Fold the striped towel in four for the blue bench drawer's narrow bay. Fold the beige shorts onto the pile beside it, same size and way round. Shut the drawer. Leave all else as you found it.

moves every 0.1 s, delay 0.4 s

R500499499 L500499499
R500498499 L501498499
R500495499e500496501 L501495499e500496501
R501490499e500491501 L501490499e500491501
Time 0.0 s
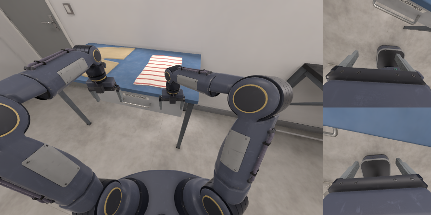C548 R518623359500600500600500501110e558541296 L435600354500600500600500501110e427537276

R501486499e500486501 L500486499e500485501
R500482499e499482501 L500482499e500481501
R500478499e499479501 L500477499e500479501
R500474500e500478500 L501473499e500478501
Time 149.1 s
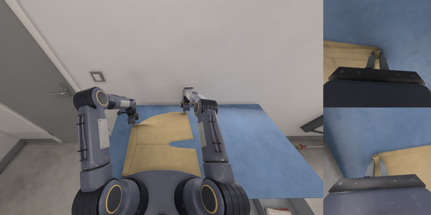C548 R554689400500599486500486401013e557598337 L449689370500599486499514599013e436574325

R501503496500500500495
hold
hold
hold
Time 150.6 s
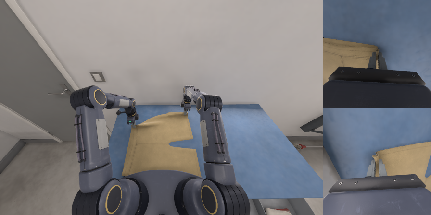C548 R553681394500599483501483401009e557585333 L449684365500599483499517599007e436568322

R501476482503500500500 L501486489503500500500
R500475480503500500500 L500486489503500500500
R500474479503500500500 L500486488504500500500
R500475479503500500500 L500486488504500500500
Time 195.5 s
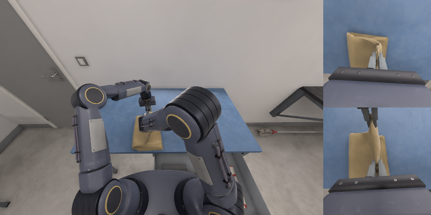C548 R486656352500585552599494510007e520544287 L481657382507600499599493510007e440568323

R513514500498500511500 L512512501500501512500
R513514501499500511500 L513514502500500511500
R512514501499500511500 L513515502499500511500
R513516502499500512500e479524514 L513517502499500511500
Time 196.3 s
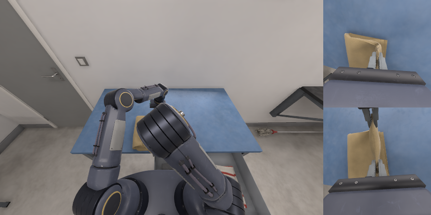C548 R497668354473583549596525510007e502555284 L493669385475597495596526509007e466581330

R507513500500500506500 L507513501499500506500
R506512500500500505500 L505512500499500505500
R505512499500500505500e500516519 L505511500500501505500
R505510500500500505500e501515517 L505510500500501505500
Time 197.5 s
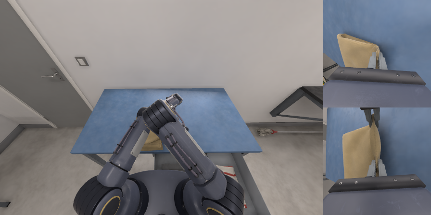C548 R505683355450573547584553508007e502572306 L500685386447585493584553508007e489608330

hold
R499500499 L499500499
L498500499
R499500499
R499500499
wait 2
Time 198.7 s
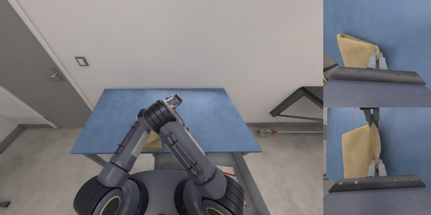C548 R504684355450573547585553508007e502572306 L500685386448585493585553509007e488607330

R509499501501500488524e489499486 L510499499501500489516
R511498500501500488500e488499484 L510498499501500488500
R510497500501500488507 L510497500502500488507
R510497500501500490500 L510497500501500489500
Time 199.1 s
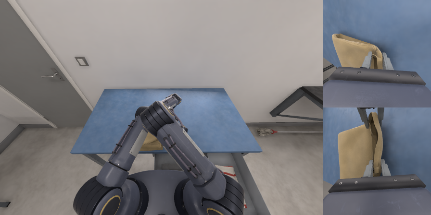C548 R507685355459578548590542509040e499572302 L502686386458591494590542509040e484602331

R509496501501500492500 L509496500501500491500
R508496500501500493500 L507496500501500494500
R506496500501500495500 L506496500501500495500
L504497499
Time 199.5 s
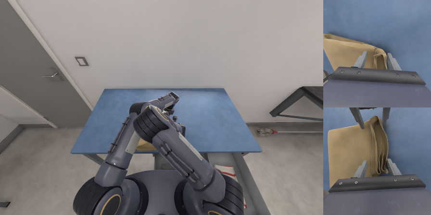C548 R511684356471582549596528510059e495571296 L506685387472596496595528510060e478597332

hold
hold
hold
R498502497500500496500 L498502499500500496500
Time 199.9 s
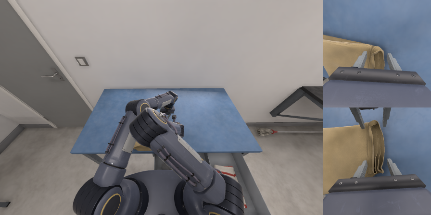C548 R514683356478584550598520510059e494570294 L509684387481598497598519510060e476594332

R497504496501500492500 L496504499501500492500
R497504496501500490500 L496504498501500491500
R499503496501500490500 L499503498501500491500
R502502498501500493500 L502502499501500493500
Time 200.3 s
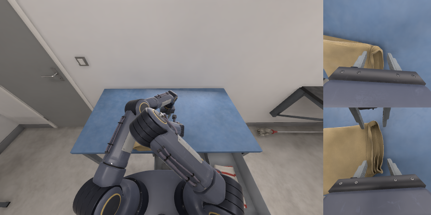C548 R513683356480584549598518510059e493570293 L509684387483598497598517510060e474594332

R504502499501500495500 L504502500500500495500
R507502500501500497500e495507499 L507501500500500496500
R509501500500500497500e496507501 L508502500500500497500
R510501500500500497500e497505502 L509501500501500497500
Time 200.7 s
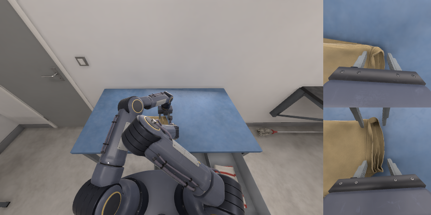C548 R513685355491586551599505510059e489572288 L509686387495600498599505510060e468591333

R510501500501500497500 L511501500501500497500
R510502500501500497500 L510501500
R510501500 L510501500500500498500
R510502500500501499500 L510502499500500498500
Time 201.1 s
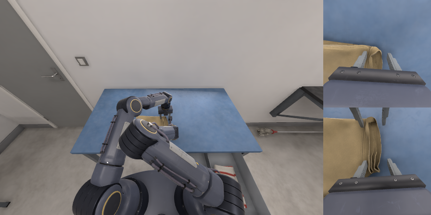C548 R516686355495586551599500510059e487575287 L512687387500600498600500510060e467593334

R510502500500500498500 L510502499500500498500
R509502500500500498500 L509501500501500498500
R509502500500500498500 L508501500
R507502500 L507502500500500499500
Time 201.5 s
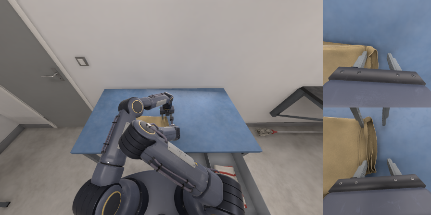C548 R520687356497586552599497510059e486577288 L516688388503600498599497510060e469595334

R506502500 L506503499
R505503499 L504503499
R505502499 L503502499
R504499499 L502500499e498504501
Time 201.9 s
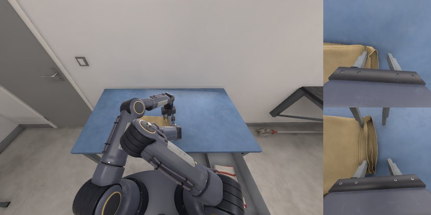C548 R523687356499586552599495510060e486578290 L519688388505600499599495510060e471596334

R503496499 L502496499e496502501
R501491499 L501491499
R500486499e505487496 L500486499
R498484499 L499484499
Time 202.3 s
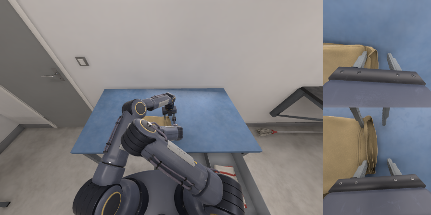C548 R525687356499586552599496510059e487578291 L520688388505600499599496510060e472597334

R497484499500500500500 L497484498
R494484499500500501500 L494484498500500501500
R493483498 L492482499
R490482498500500501500 L491481498500500501500
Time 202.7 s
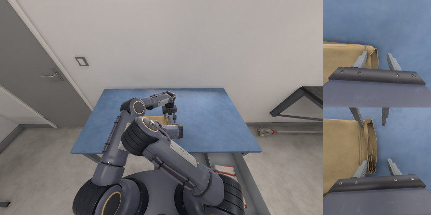C548 R525682356499586552599495510059e489573289 L520683388505600499599495510060e470594334

R490482498 L490481498
R493488499 L493488498
hold
hold
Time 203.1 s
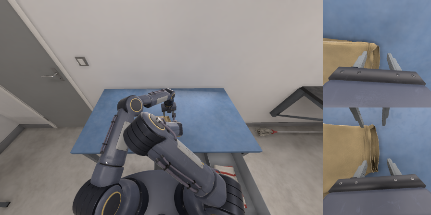C548 R521676356498586551599496510059e494563286 L517676388504600499599496510060e467589333

hold
hold
hold
hold
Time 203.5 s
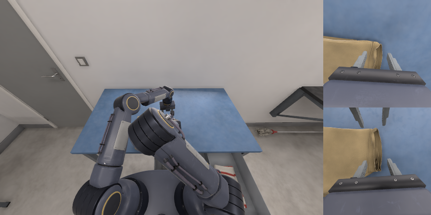C548 R520673356498586551599496510059e498559285 L515674388504600499599496510060e466587332

hold
L501499499
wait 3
R484497489498501500500 L486496496500501500500
R469496480495502499503 L472494493500501499503
R461494477494502498500 L465492492501501499500
R462494479495502498500e550475520 L466493492501501499500
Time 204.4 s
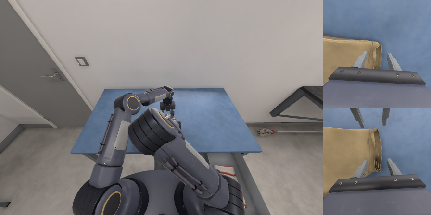C548 R520673356498586551599496510059e498559285 L516674387504600499599496510060e466587332

R465494481495501499500e540486521 L469494494501502499500
R467495483494501499500 L469495494
R467497483493502499500 L469496494500501499500
R469499485494502498500 L471498494500501499500
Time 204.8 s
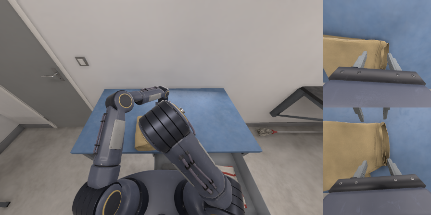C548 R507671349501589546600495508059e513548287 L505671385505600500600495508061e455579330

R471499488495501499500 L473499494500501499500
R472500490497500499500 L474499494
R474501492498500499500 L475499495500500499500e479498495
R474501492498500499500 L475500495e479499494
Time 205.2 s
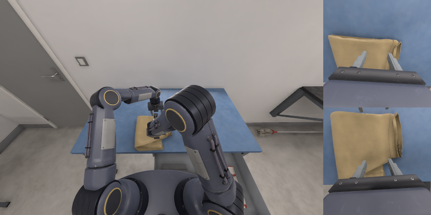C548 R492670341504593537600493505062e520548293 L490670383507600500600493506063e444574327

R475501493497500500500 L475501495e481499494
R475501493497500500500 L476500496
R477502494498500499500 L477501496500500499500
R478502495498500499500 L477502496
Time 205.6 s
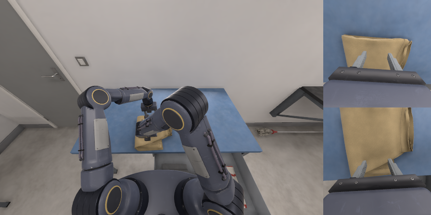C548 R482670338506594534600492505062e516551295 L481670381508600500600492506063e436572325

R478503497 L477502496
R480503499498500500500 L480503497
R481504500498500499500 L480504497500500499500
R484505501498501499500 L482504498
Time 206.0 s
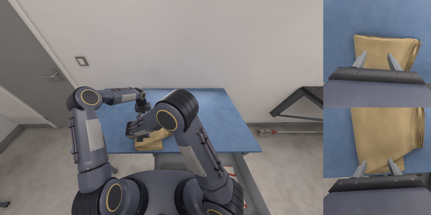C548 R471670336507595530599491506062e511555296 L470670380509600500599491506063e429571322

R490503500 L489502498
R497500500499500501500
R501499499
hold
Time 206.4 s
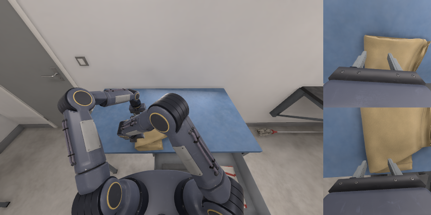C548 R462672336509596527599489506062e507560298 L461672379510599500599490506063e423572320

hold
hold
hold
R502499500
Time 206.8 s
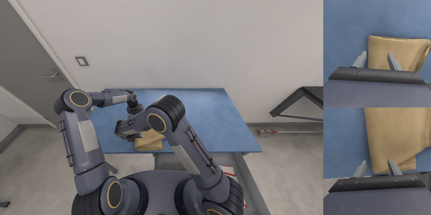C548 R461673336508596526599490505062e507561299 L459673379510599500599490506063e423572320

hold
hold
hold
R500505499500500499500 L499506499
R500510500500499499497 L498512498501500499497
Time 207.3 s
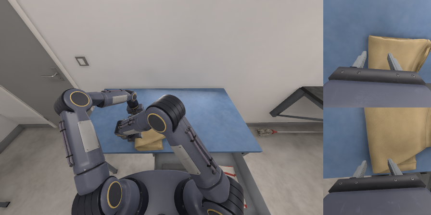C548 R461673336508596526599490505062e507560299 L459673379510599500599490506063e423572320

R500513501 L497515498500499499500
R500513501501499499500 L497513498500499499500
R500512500 L498512498
R500511500 L498511498501499499500
R501510500500499500500 L499510499
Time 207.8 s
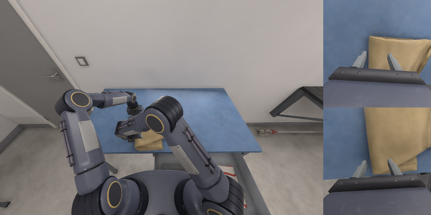C548 R461676337509596526599489506062e505563300 L459677378511599501599489506063e422574321

R501510500500499499500 L500510499
R501510500 L501510499
R501509499500500500497 L501510499500500500497
R501508499 L500509499
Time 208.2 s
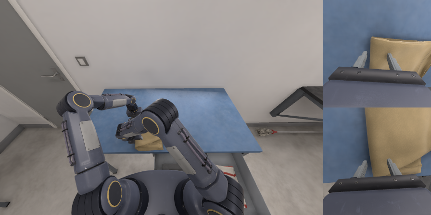C548 R460681337510596527599488507059e502566300 L457682378513599501599487507060e421576322

R501508499 L500508499
R500508500 L500508499
R501507499500500500495 L501507499500500500495
R502504499500500499500 L502504499500500499500
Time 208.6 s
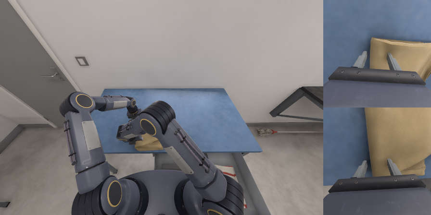C548 R461686337511596527599487508056e500569301 L457687378513599501599487507057e422579323

R503501499500500498495 L503503498500500498495
R505501499500500497500 L504502499500500498500
R505501499500500497494 L503502499500500498493
R506501499501500496500 L504502499500500497500
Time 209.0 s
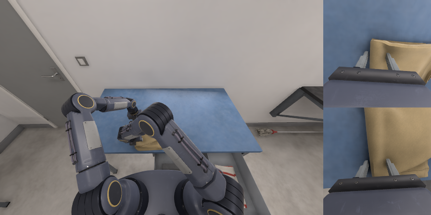C548 R460688337511596527599487508051e499571302 L457688378514599501599486507052e421580324

R505501499501500496493 L503502498500500497495
R506501499500500495500 L504501498500500496500
R506501499500500495495 L505501499500500496493
R506501499500500494500 L505502499500500495500
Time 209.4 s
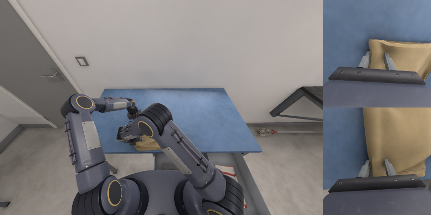C548 R461688337515595527598482508041e498572301 L459688379518598502598481507040e419581324

R506501499500500493494 L505501499500500494494
R507501499501501492500 L506502499500500493500e486512497
R507501499501501492494e493510500 L506501499501500492493
R507501499501500490500 L507501499501500490500
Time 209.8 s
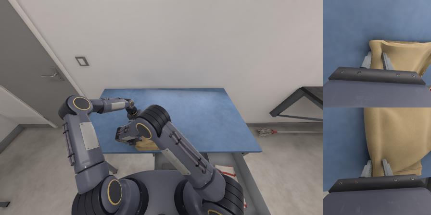C548 R463688338521594528597476508030e497573300 L460688379525597502597475507030e416583323

R506500500500500489490 L506501499501500490490
R506501500501500489490 L506501499501500490490
R506500499501500491494 L506501499501500491492
R505500498500500494494 L505501499500501495492
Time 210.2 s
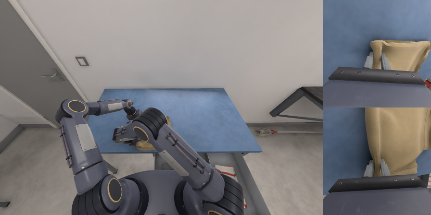C548 R464688338532590529593465507019e494576300 L461688379536593503593464507021e410587321

R504500498500500498495 L503501499500501498493
R503501498500500500495 L502502499500500500493
L501502499501500501494
hold
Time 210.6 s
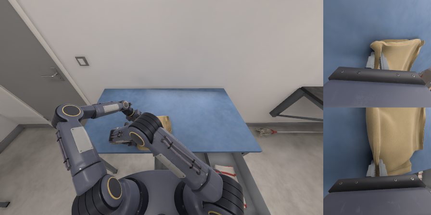C548 R466687338543585530588454507009e491581298 L463688379547588504588453507013e405592319

hold
L502502499500500500500
hold
hold
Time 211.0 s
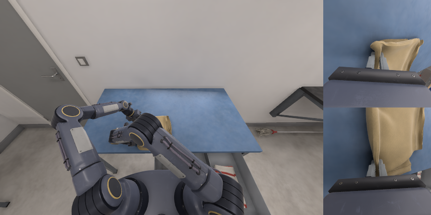C548 R466688338543585530588454507009e490581298 L463688379547588504588453507013e405592319

hold
R502495499 L502497499500500502500
R503491499499500501500 L502492499
R504486499 L504488500500501502495
R505484499500501502500 L505485500500501502495
R505482499 L506482500500500502495
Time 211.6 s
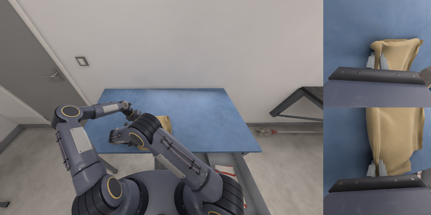C548 R466686338543585530588454507009e491580298 L463687378547588504588453507011e405592319

R506480499500500502500 L506479500500500502500
R508478499500499503500 L508477500500499504500
R511476500499499505500 L510475500500499505500
R514472500499499506500 L514472500500499506500
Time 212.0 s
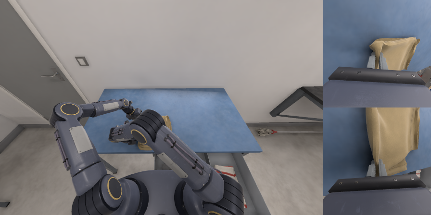C548 R468680338541587529589456507008e494574298 L465681379544590503589456507009e407587318

R517470499499498506500 L516470501499498506500
R519468500500498506500 L518467501499498506500e519480499
R521467501500498506500 L519466501499498506500e519482499
R521467501499499505500 L517467501500499506500
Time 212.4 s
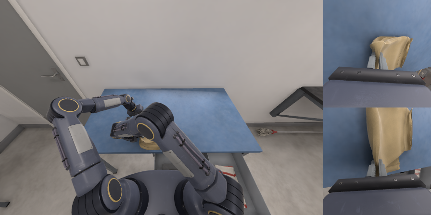C548 R472671338535589529592462508008e502564297 L468672379539592504592461508009e413578318

R521468501499498505500 L515468501500498506500
R520470502499496505500 L513470502499495506500
R520469503499493505500 L512469502499493505500
R521470504499491504500 L511469502499492505500
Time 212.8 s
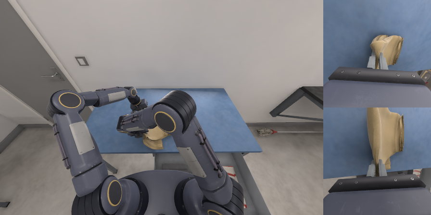C548 R479658339526592529595470511008e516551295 L475658379530595504595469511009e421569317

R521470504499491504500 L510470501499491505500
R521471504498491504500 L509471501499491505500
R521474504498491505500 L508473501499491504500
R521477504499491505500 L505477500499491504500
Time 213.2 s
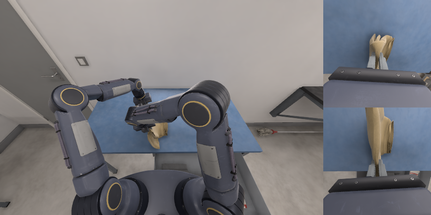C548 R488645340516594530595477520008e532542292 L480646381523597505595477520009e428562315

R520481504499491504500 L504481499499491505500
R518486504499489502500 L501486498498489504500
R518489505499486502500 L500489498498485502500
R518491507499484501500 L498491498499484501500
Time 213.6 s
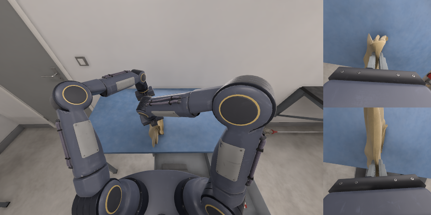C548 R496634343506595530593484533008e548537288 L483635381516599506593483533009e434557313

R518491509499484501500 L498491497500484501500
R518492510499484501500 L498491496499484501500e501496497
R517492510499484501500 L498492495499484501500
R516493511499484501500 L497493495499484502500
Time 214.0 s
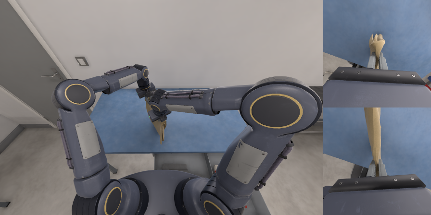C548 R503629345497596528585487551008e559536286 L483630381511599506585488551009e437555311

R515494512498484501500 L497494494499484502500
R514495512499484501500 L498495494499485501500
R513495512499484501500 L498495495499484501500
R512496511499484501500 L499496494499484501500
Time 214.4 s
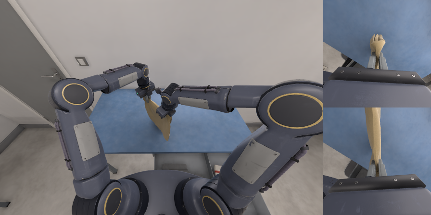C548 R510627350489596525572490569007e567537285 L482627379508599507571490569009e438553309

R511498511499484501500 L499498494499484501500
R510499511499484501500 L499499493499485501500
R509499512500485500500 L499498493500485500500
R509499513501486500500 L500498493500486500500
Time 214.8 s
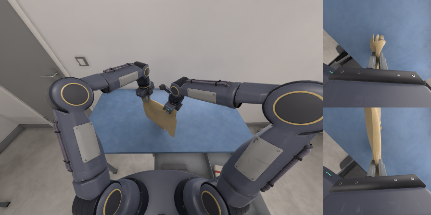C548 R516625356483596520554492584007e572539287 L481626377504600507554492584009e440550307

R508499514500486500500 L500499492500486500500
R507499513500486500500 L501500492500486500500
R506499513500486500500 L501499492500485500500
R505499511500485500500 L500498492500485500500
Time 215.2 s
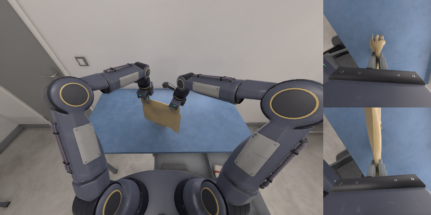C548 R520625361478596515534493594007e575542292 L481625375503600507534493594009e441548305

R504499509500486500500 L500498493500486500500
R503499506501490500500 L500499494500490500500
R502499505501493500500 L500499495500493501500
R502499504500495499500 L500499496500495500500
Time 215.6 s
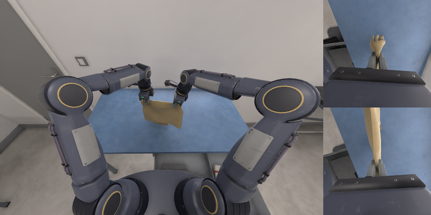C548 R522625367475596510514494599007e577545297 L482625372501600507514493599008e442546302

R502499503500496499500e503506507 L500499498500496500500
hold
R501499499500499500500
L499499498
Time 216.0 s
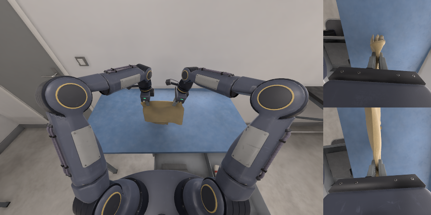C548 R523625370474596507502493600007e577548301 L482625370500600507502493600008e443545301

hold
hold
hold
hold
